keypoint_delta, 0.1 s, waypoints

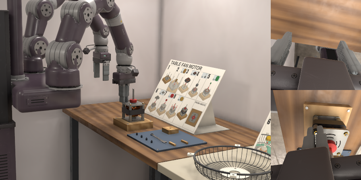R -43 384 1826, 0 100 0, 72 0 70, 7. L -162 320 2059, 0 100 0, 49 0 -87, 94. Base. Camera 493, 0 18 98, 100 -2 0

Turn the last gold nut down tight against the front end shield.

R500499501502501510498501491 L501500500499501500499500500 B500500500
